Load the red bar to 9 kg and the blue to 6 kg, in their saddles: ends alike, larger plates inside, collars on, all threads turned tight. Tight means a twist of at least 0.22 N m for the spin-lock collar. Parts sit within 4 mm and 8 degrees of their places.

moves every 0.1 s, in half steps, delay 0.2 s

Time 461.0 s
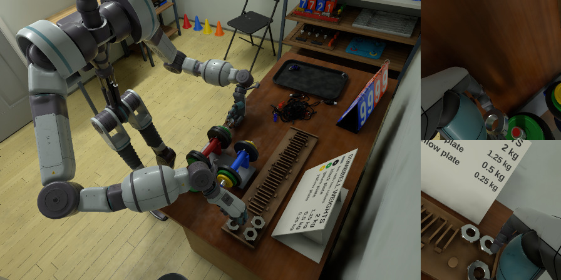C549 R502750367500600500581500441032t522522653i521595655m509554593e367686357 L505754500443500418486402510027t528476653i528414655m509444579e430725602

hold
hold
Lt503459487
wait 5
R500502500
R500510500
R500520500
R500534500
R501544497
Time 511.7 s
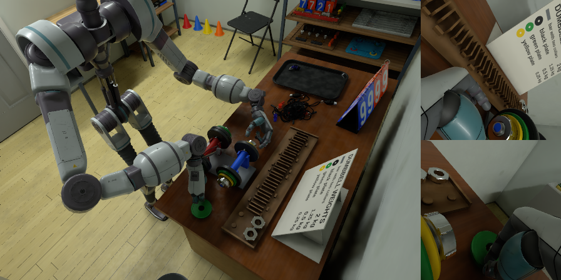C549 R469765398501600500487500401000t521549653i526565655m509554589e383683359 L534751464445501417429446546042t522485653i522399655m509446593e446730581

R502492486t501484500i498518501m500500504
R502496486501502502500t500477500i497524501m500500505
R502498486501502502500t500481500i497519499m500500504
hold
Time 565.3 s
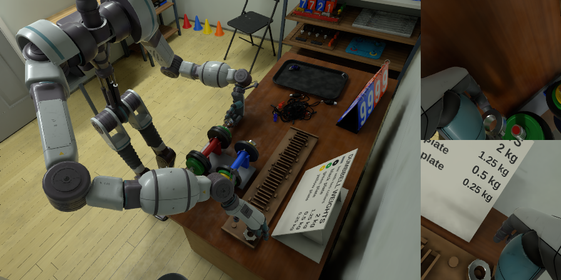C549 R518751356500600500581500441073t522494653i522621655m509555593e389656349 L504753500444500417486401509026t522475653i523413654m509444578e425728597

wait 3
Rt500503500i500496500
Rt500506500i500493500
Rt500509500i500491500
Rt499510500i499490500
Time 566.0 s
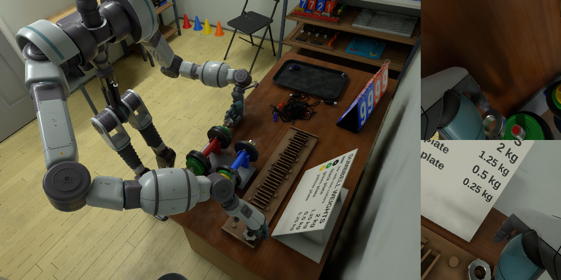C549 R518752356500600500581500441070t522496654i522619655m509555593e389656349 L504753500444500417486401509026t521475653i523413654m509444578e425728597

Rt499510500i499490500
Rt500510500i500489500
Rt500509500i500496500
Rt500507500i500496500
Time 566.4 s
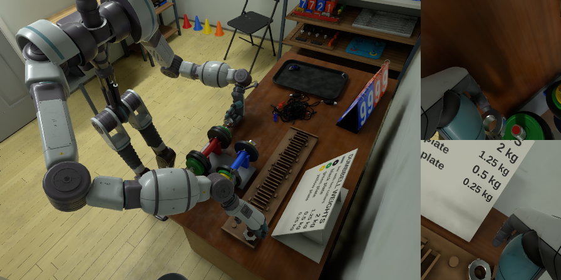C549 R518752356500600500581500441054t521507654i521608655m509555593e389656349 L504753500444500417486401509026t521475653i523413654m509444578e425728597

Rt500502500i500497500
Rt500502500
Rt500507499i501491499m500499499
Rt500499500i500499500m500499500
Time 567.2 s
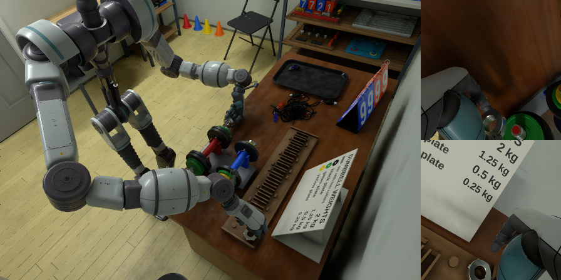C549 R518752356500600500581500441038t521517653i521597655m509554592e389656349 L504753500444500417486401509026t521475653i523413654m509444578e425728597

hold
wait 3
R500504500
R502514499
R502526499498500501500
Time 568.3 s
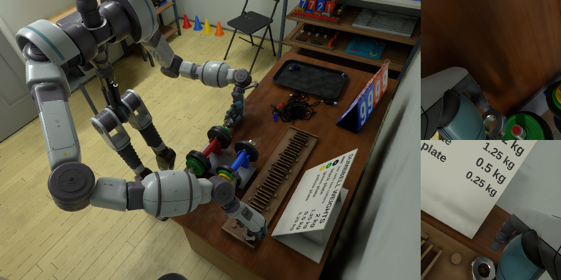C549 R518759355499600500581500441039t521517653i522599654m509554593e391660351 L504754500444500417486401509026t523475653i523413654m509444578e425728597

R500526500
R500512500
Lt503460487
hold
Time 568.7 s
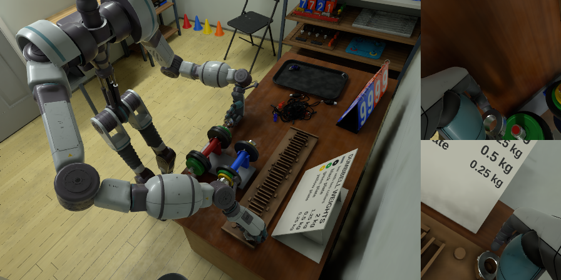C549 R518764355500600500581500441039t521517653i522599654m509554593e392662353 L504753500444500417486401509026t523475653i523413654m509444578e425728597

hold
R500500500t500504500i500497500
Rt500506500i500495500
hold
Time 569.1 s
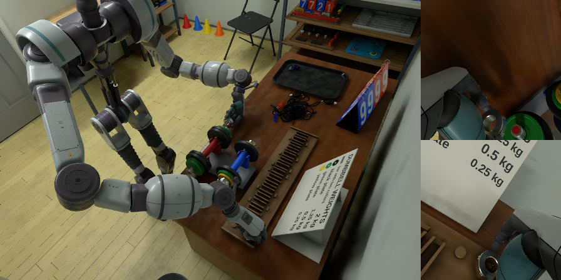C549 R518764355500600500581500441038t521518653i522599654m509554593e392662353 L504753500444500417486401509026t522475653i523413654m509444578e425728597

Rt500504500i500496500
Rt500503500i500496500
Rt500503500i500496500
Rt500498500i500496500
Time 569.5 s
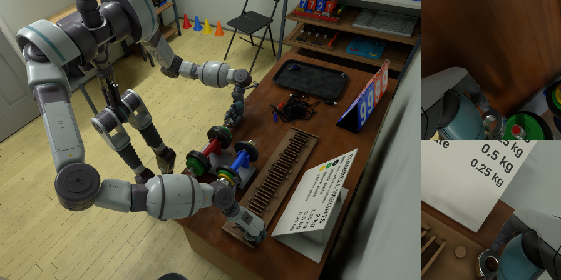C549 R518764355500600500581500441030t521523653i522593654m509554593e392662353 L504753500444500417486401509026t522475653i523413654m509444578e425728597

Ri500496500
Rt501514498i502488498m500500498
Rt502530493i504475493m500499496
Rt504541488i506465488
Ri506465488m500500496
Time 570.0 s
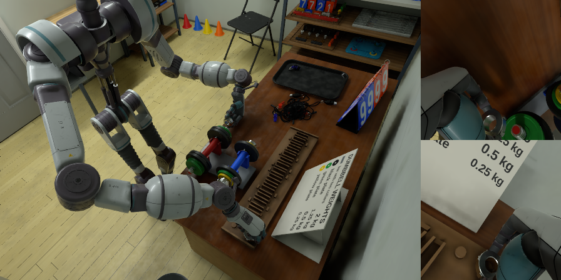C549 R518764355500600500581500441026t521525653i522588654m509554591e392662353 L504753500444500417486401509026t522475653i523413654m509444578e425728597

Rt504540488i506463488m500500496
Rm500500496
Ri505463487m500500496
hold
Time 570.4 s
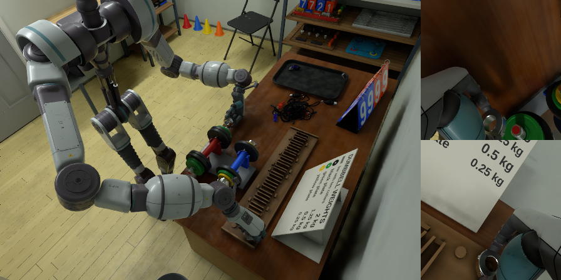C549 R518764355500600500581500441025t521526653i523588654m509554586e392662353 L504753500444500417486401509026t522475653i523413654m509444578e425728597

Rm500500496
hold
hold
Rm500501498
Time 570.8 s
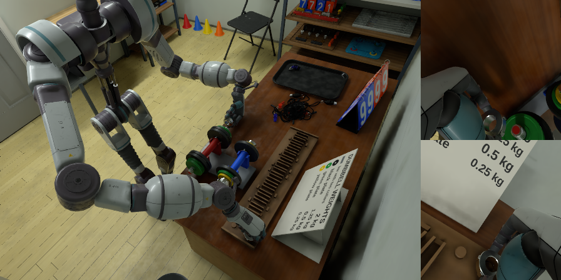C549 R518764355500600500581500441025t521526653i522588654m509554581e392662353 L504753500444500417486401509026t522475653i523413654m509444578e425728597

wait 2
Rm500501499
hold
R500492500 Lt506460488
R500480500
R500462500
R497444504503500501500
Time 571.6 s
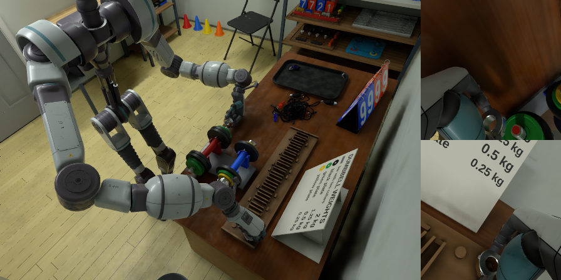C549 R518764355500600500581500441026t521526653i522588654m509555579e392662353 L504753500444500417486401509026t522475653i523413654m509444578e425728597

R487432511509504500500e479462479
R469426520519512502500e465460475
R459434525528518502500e456468475
R454452529533520504500e454480480
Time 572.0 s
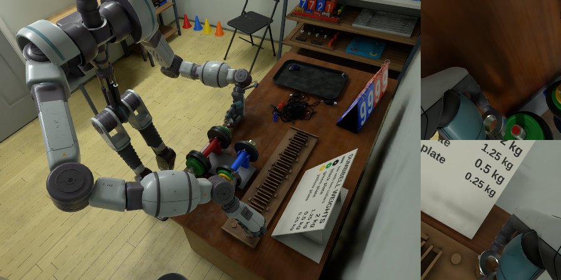C549 R517754356500600502580501440026t521526653i522588654m509555579e389657350 L504753500444500417486401509026t523475653i523413654m509444578e425728597

R454470529535520503500e456490484
R454476529536522505500e455494486
R452484528536522505500e454498487 Lt503460487
R451486531535522503500e450500489
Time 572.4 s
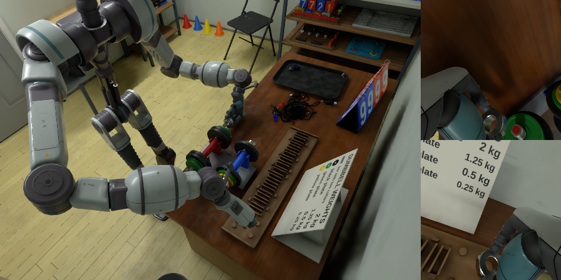C549 R509743363500597523571516432026t521526653i522588654m509555579e380652345 L504753500444500417486401509026t523475653i523413654m509444578e425728597

R449492532535522503500e449504492
R449496532535522503500e447506493
R449498532535522503500e447506493
R447502533536522505500e446508495
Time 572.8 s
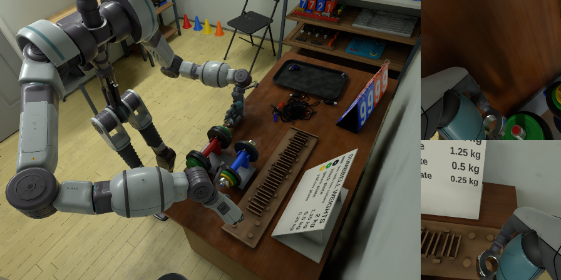C549 R499740370504589545559534427026t521526653i522588654m509555579e370652343 L504753500444500417486401509026t522475653i523413654m509444578e425728597

R449502532537520502500e445508496
R449502532535520503500
R446510535535522503500
R448508535535522503500
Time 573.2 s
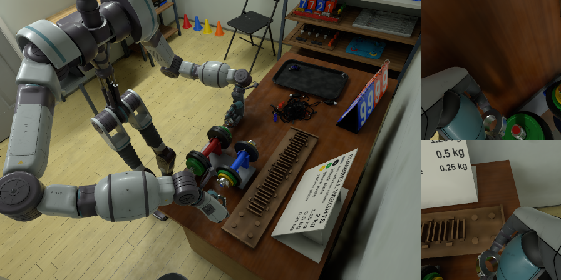C549 R488739378511576565547553430026t521526653i522588654m509555579e358654342 L504753500444500417486401509026t522475653i523413654m509444578e425728597

R447510533535522503500
R447512533535520503500
R448514535534520501500
R448514535534522501500
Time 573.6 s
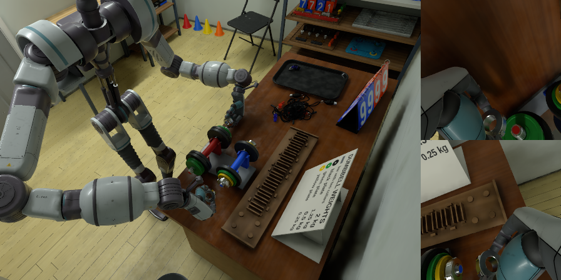C549 R478740386521558579535570438026t521526653i522588654m509555579e346656342 L504753500444500417486401509026t522475653i523413654m509444578e425729597

R448516535535522503500e448504508
R448516535535522503500e450502507
R449518536534520501500
R447522537535520503500
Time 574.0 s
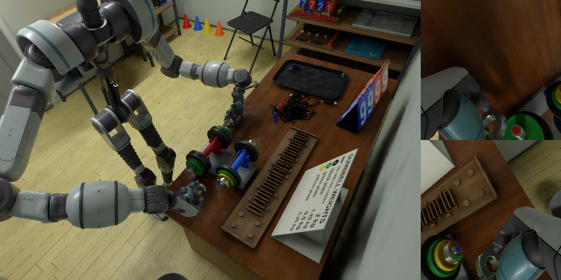C549 R466743394535536587524586455026t521526653i522588654m509555579e332658344 L504753500444500417486401509026t522475653i523413654m509444578e425728597

R448518535535522503500
R447520537535522503500
R443526542532520502500
R436526547528516502500
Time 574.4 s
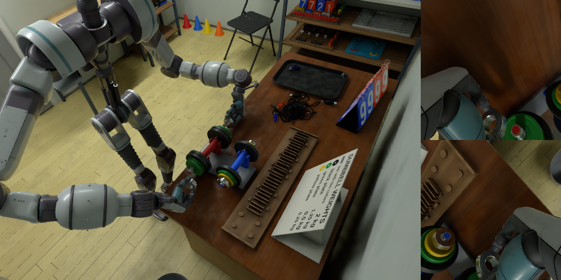C549 R458745401546518587518594471026t521526653i522588654m509555579e324660346 L504753500444500417486401509026t522475653i523413654m509444578e425729597

R441524543519512502500
R458518532511506499500
R478510520504502500500
R492504506
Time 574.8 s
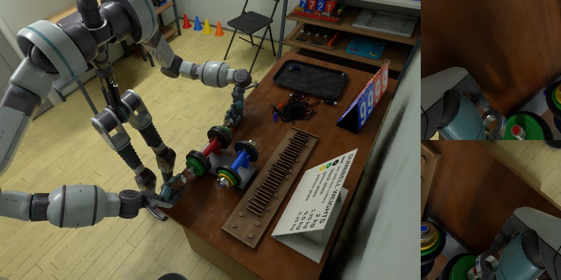C549 R445750410557501582514598489026t521526653i522588654m509555579e313663350 L504753500444500417486401509026t522475653i523413654m509444578e425729597

hold
hold
hold
hold
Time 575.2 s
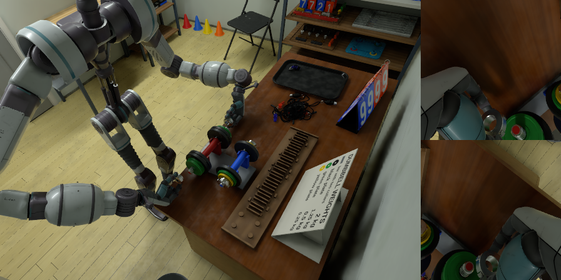C549 R443751412558500582514599490026t521526653i522588654m509555579e312663350 L504753500444500417486401509026t522475653i523413654m509444578e425729597

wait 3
R510498497 L506496490
R523498497 L512490479
R539498503 L512486461502502499500
R546498513e541512493 L504488454504502498500
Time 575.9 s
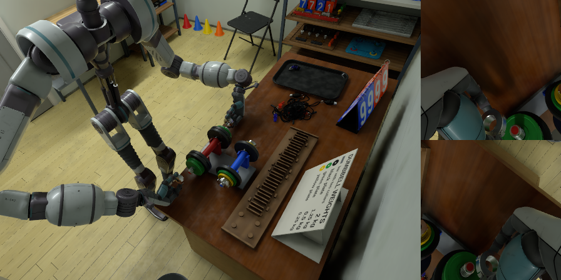C549 R444751412558501582514599490026t521526653i522588654m509555579e312663350 L505753499444500417486401509026t522475653i523413654m509444578e425729597

R537498522 L494492456
R524498522 L487496469
R510500520 L486500480
R509496513 L488498486499500498500
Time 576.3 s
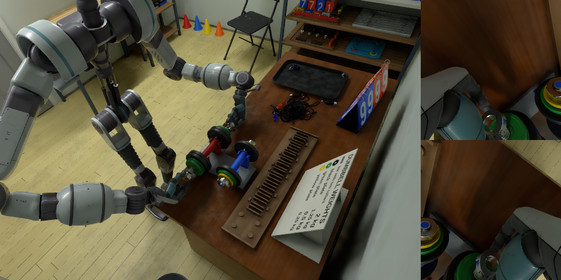C549 R452751414558500582514599490026t521526653i522588654m509555579e319665349 L505751490443502418485401508026t522475653i523413654m509444578e429730593

R504498509502500504500 L494498492497500495500
R503500505507500510500 L496500496493500490500
R504500507513500518500 L496500496488500484500
R503498505517500525500 L496500496484500477500
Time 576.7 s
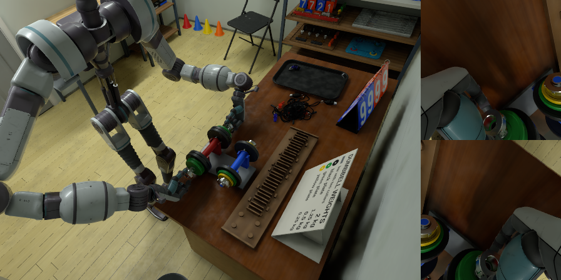C549 R453751416558501582511599492025t520526653i522589654m509555579e322666349 L503751488443502418482402510026t522475653i523412654m509444578e427731592

R503498505520498531500 L497500495481498471500
R504498504521498530500 L496500496480498469500
R504498504520500526500 L496502496481500471500
R504500504516500523500t506538488i506463488 L496502497483500475500
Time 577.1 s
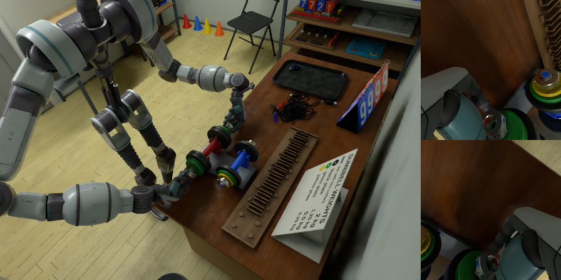C549 R453751416557501582494600503025t520526653i522589654m509555579e325666348 L503751488444502417467408520026t522475653i523413654m509444578e422731591

R504498504517498525500 L496502497481500476500e462510481
R504498503521498530500 L496502497480498472500
R504500503524500531500e536504496 L498502496478500469500
R504500503524500531500 L498502496477500467500
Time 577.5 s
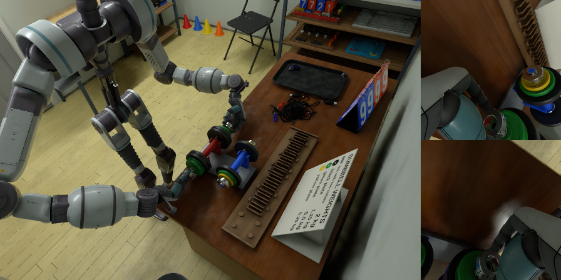C549 R453751416557501582476596515025t521527653i522589654m509555579e329667348 L503751488444502417451419532026t522475653i523413654m509444578e415733589

R504500503522498531500 L499502498475500468500
R503500501525498532500 L499502498476500469500
R503500501525500532500 L499502498476500469500e474506479
R503500501524500531500 L497502499476500469500e485500501
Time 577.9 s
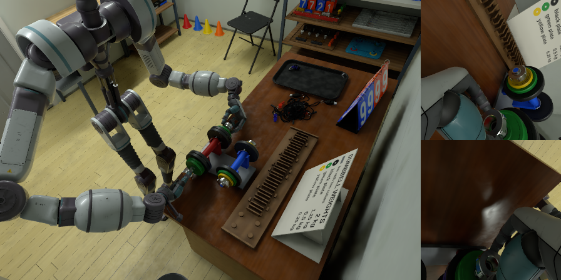C549 R453751416557501582456584530025t521526653i522589654m509555579e335667347 L503751488444501417434439544026t522475653i523413654m509444578e408735585

R503500501520500526500 L498502501480500472500
R504500498517500521500 L500504500485500478500
R500500496511500513500 L502502504488500486500
R499500494 L503502505
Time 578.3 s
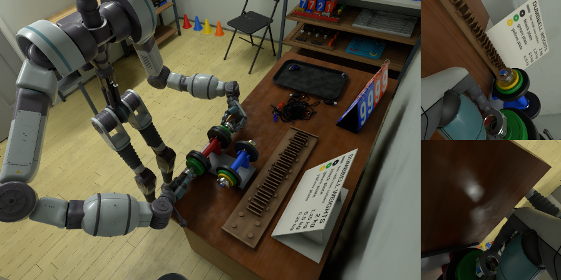C549 R453751417557500582440568541025t521526653i522589654m509555579e341670347 L503751488444500417424460552026t523475653i523413654m509444578e405735583

R499500494 L504502507
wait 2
R498502496t503520496i503480496 L504500503t500479496i502520495
R497502499499502498500t499500500i500499500 L503498501501500502500t500501500i500501500
R496500502489502483500t500499500i500501500 L503498501511500517500i500499500
